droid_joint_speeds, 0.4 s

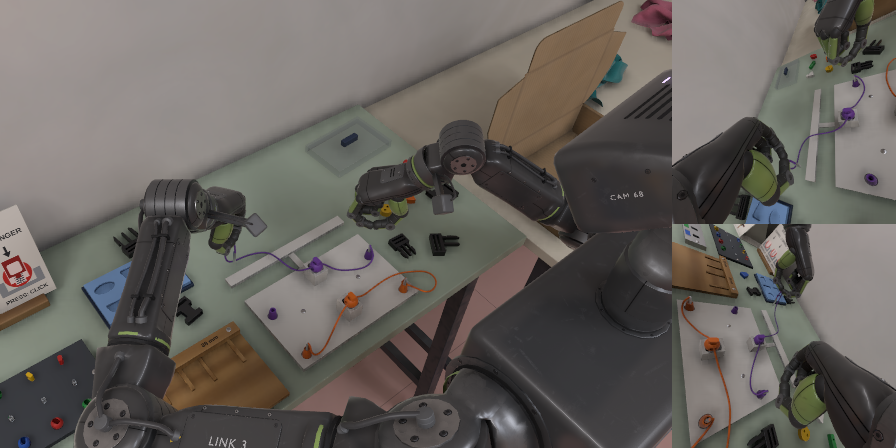R joints 32 32 -32 120 46 -84 8, 445 -104 83, 3 2 -100, 74 67 4, 0, tips 17 40 106, 19 52 107, 7 44 68, -10 42 60, -22 41 54. L joints 63 38 -61 89 79 -63 -13, 546 111 95, -1 -6 -100, -57 82 -4, 0, tips 18 -39 106, 19 -51 107, 6 -45 62, -10 -43 56, -22 -42 51. Torso joints 393. Base. Camera -49 461 901, 48 -47 -74, -63 -77 8

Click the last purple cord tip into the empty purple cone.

[0.00, 0.00, 0.00, 0.00, 0.00, 0.00, 0.00, 1.00, 0.000, 0.000, 0.000, 0.000, 0.000, 0.000, 0.000, 0.000, 0.000, 0.000, 0.000, 0.000, 0.000, 0.000, 0.000, -0.19, 0.32, 0.00, 0.77, -0.44, 0.04, 0.89, 1.00, 0.000, 0.000, 0.000, 0.000, 0.000, 0.000, 0.000, 0.000, 0.000, 0.000, 0.000, 0.000, 0.000, 0.000, 0.000, 0.000, 0.000, 0.000, 0.000]
